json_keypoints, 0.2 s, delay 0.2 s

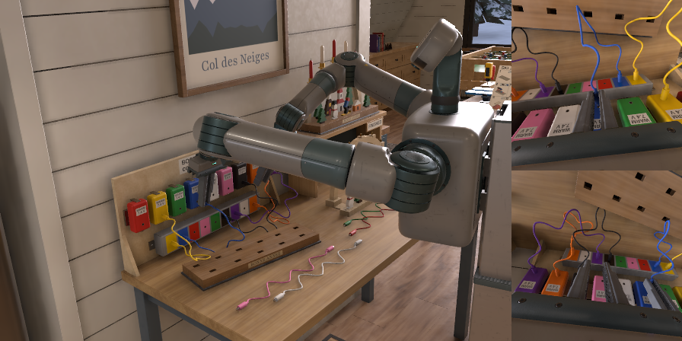R 633 -122 198, 49 -10 -87, 21 98 0, 26. L 761 30 159, 26 -6 -96, 21 98 0, 11. Base. Camera -178 1274 784, 48 -81 -32, -87 -50 -5
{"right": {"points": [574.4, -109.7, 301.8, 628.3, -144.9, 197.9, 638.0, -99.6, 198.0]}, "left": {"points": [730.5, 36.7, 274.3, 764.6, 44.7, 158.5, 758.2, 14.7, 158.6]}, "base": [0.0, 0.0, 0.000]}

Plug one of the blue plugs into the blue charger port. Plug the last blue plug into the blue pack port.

{"right": {"points": [574.0, -109.6, 302.1, 627.8, -144.8, 198.2, 637.6, -99.4, 198.2]}, "left": {"points": [752.6, 31.5, 274.9, 785.9, 34.8, 159.2, 781.7, 14.9, 159.2]}, "base": [-0.1, 0.0, 0.000]}
